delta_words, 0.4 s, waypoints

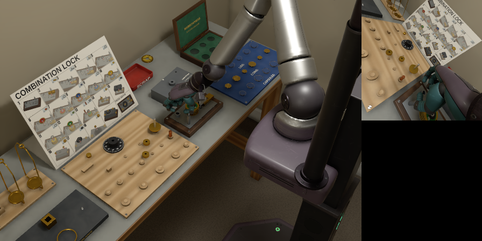R 1 1193 1209, 1 100 -1, -98 1 19, 17, tips 17 25 107, 17 69 108, 6 43 74, -10 40 66, -21 39 59. Base. Camera 1272, 0 71 70, 100 0 0

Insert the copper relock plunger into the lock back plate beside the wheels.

R left 25 down 20 near 40 tipaway 0 open 1t500500500i500500500m500500500r500500500l500500500 B500500500
